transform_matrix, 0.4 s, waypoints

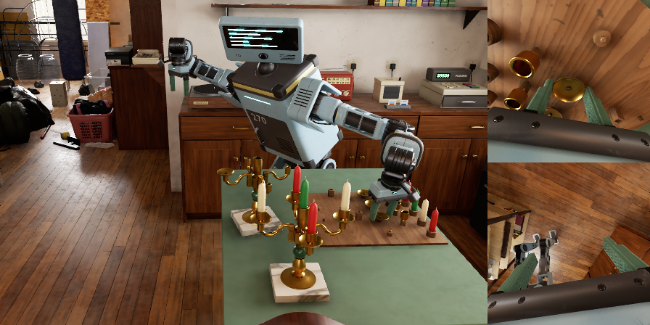R 320 -388 234, 0 0 -100, 0 -100 0, 110. L 254 707 32, -8 -19 -98, 93 -36 0, 51. Base. Camera 1362 1376 702, -58 -72 -38, -78 63 1
right matrix: 1.000 -0.001 0.000 0.320 -0.001 -1.000 0.000 -0.388 0.000 0.000 -1.000 0.234; gripper: 0.110
left matrix: 0.350 0.934 -0.077 0.254 0.913 -0.358 -0.195 0.707 -0.209 -0.002 -0.978 0.032; gripper: 0.051
base: 0.000 0.000 0.000

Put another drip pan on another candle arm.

left matrix: 0.349 0.934 -0.076 0.254 0.913 -0.358 -0.194 0.707 -0.209 -0.001 -0.978 0.065; gripper: 0.041
